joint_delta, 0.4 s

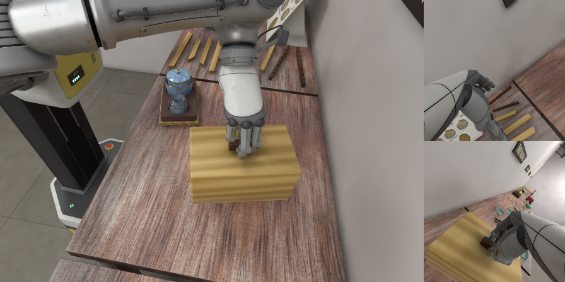R joints 119 56 -105 74 -93 101 -75, 683 -286 224, 1 -3 -100, 29 -96 3, 11, tips 16 38 134, 25 65 135, 7 65 135, -11 45 61. L joints 91 77 -53 115 83 -89 59, 622 280 307, 3 0 -100, -100 0 -3, 104, tips 9 10 133, 25 -112 135, 6 -113 135, -11 -113 131. Torso joints 572. Camera 682 -624 608, -12 64 -76, 98 22 3

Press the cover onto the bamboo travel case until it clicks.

R562533540656521458444489t501525489i499487495m498486493r500501499 L500500500500499500500500
